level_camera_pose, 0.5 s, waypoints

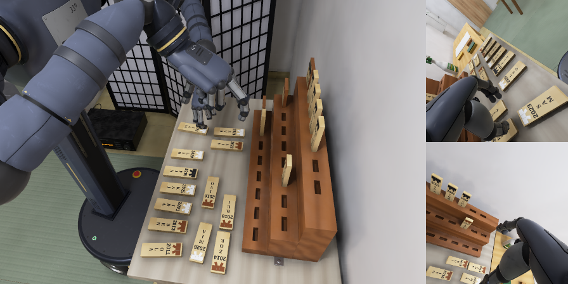R -17 380 421, 0 100 0, 93 0 -36, 96, tips 15 -12 123, 24 105 124, 6 106 125, -10 40 67, -21 39 59. L -62 703 710, 16 99 -5, 26 1 96, 44, tips 15 -17 124, 24 -76 126, 7 -76 125, -10 -40 66, -21 -39 60. Base. Camera 1585, -4 76 65, 100 5 0
R496595355500600500593500464096t500500500i500500500m500500500r500500500l500500500 L485676428516599495526501596044t500500500i500500500m500500500r500500500l500500500 B500500500

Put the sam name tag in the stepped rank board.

Rm499500500r500500499 L482685432495600499527502596044i500499500l499500499
